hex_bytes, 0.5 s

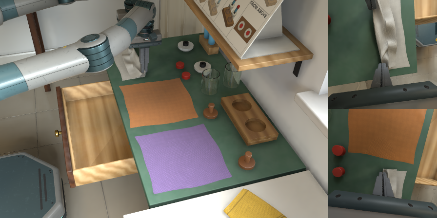R -70 893 1273, -3 100 -1, -96 -3 -28, 2. L -129 895 1465, -4 100 -1, -96 -4 -28, 2. Base. Camera 1720, 1 66 75, 100 -1 0

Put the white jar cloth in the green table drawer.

8098826D6800800800FFF7FB86F6D2800800800F50800800800
